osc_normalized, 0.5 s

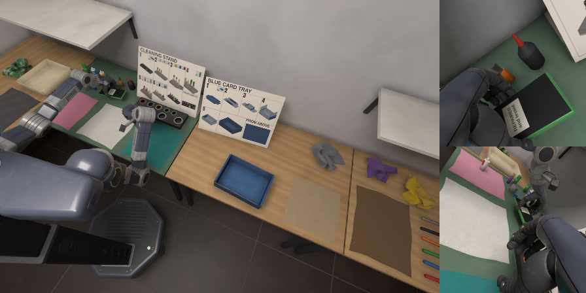R 466 -152 142, 16 19 -97, 63 74 24, 39, tips 15 20 124, 21 74 126, 4 74 126, -13 75 122, -27 76 109. L 743 62 59, 2 0 -100, -98 20 -2, 67, tips 16 -6 124, 21 -87 125, 4 -87 125, -13 -87 122, -28 -84 109. Base. Camera -165 -575 1004, 50 -3 -86, 2 -100 5

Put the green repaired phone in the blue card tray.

[0.009, -0.003, 0.011, -0.009, 0.014, -0.040, 0.17, 0.000, 0.000, 0.000, 0.000, 0.000, 0.000, 0.000, 0.000, 0.000, 0.000, 0.000, 0.000, 0.000, 0.000, 0.000, -0.090, 0.050, 0.088, 0.000, 0.000, 0.000, -0.08, 0.000, 0.000, 0.000, 0.000, 0.000, 0.000, 0.000, 0.000, 0.000, 0.000, 0.000, 0.000, 0.000, 0.000, 0.000, 0.000, 0.000, 0.000]
